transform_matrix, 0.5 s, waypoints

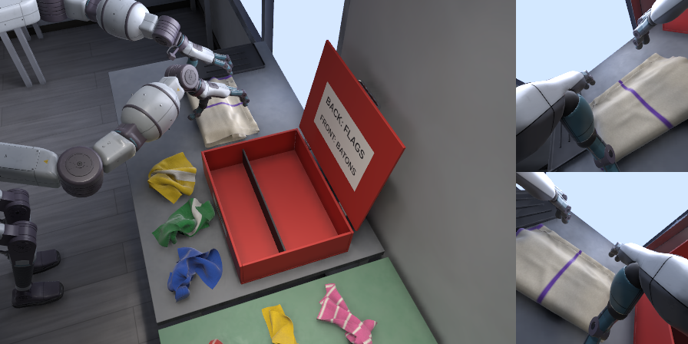R 972 -42 94, 1 0 -100, 100 10 1, 119, tips 21 -45 130, 30 160 130, 5 160 132. L 973 163 92, 0 1 -100, -100 9 0, 119, tips 21 45 130, 30 -160 131, 6 -160 131. Base. Camera 725 -1238 1254, 20 59 -78, 95 -32 0
right matrix: -0.096 0.995 0.012 0.972 0.995 0.096 0.003 -0.042 0.002 0.012 -1.000 0.094; gripper: 0.119; thumb: 0.021 -0.045 0.130; index: 0.030 0.160 0.130; middle: 0.005 0.160 0.132
left matrix: -0.088 -0.996 0.004 0.973 -0.996 0.088 0.009 0.163 -0.009 -0.003 -1.000 0.092; gripper: 0.119; thumb: 0.021 0.045 0.130; index: 0.030 -0.160 0.131; middle: 0.006 -0.160 0.131
base: 0.000 0.000 0.000

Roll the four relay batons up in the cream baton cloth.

right matrix: -0.096 0.995 0.004 0.977 0.995 0.096 0.003 -0.042 0.003 0.005 -1.000 0.088; index: 0.030 0.159 0.130; middle: 0.006 0.160 0.132
left matrix: -0.088 -0.996 -0.004 0.978 -0.996 0.088 0.009 0.163 -0.009 0.004 -1.000 0.086; thumb: 0.022 0.044 0.130; middle: 0.006 -0.160 0.132
base: 0.088 0.000 0.002
